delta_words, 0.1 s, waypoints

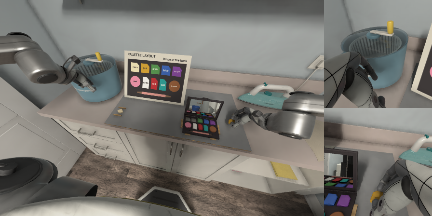R 365 462 337, -40 89 20, 45 1 89, 10, tips 17 32 122, 18 70 124, 7 48 72, -11 45 64. L -353 333 463, 36 89 29, 63 0 -78, 24, tips 15 -22 122, 17 -79 124, 7 -47 80, -11 -44 72. Base. Head 11 47. Camera 524, 0 73 68, 100 0 0

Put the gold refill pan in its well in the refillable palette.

R left 2 up 1 cw 1 close 10t500503499i500497499m500499501r500500501 L right 0 close 1t500500500i500500500m500500499r500500499 B500500500 E497499
